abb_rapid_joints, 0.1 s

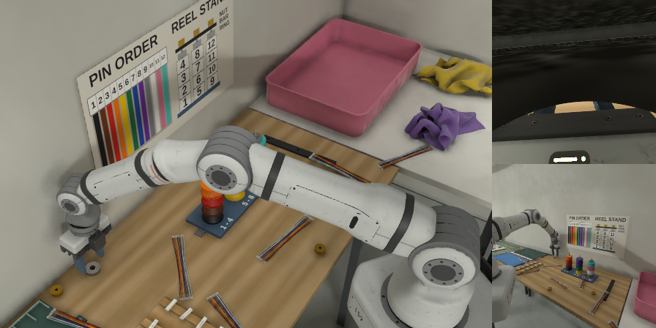R joints 37 70 54 -1 52 18, 641 -443 820, 4 -5 -100, -81 -59 0, 49. Torso joints 549. Base. Camera 627 495 1896, -27 -70 -66, -93 36 1
MoveAbsJ [37.0,70.2,54.0,-1.4,52.1,17.6], vmax, fine, tool0;
g_MoveTo 48.8;
Set_torso [548.6];
Set_base [0.0,0.0,0.0];

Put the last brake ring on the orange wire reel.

MoveAbsJ [37.0,71.9,53.2,-1.4,51.2,17.6], vmax, fine, tool0;
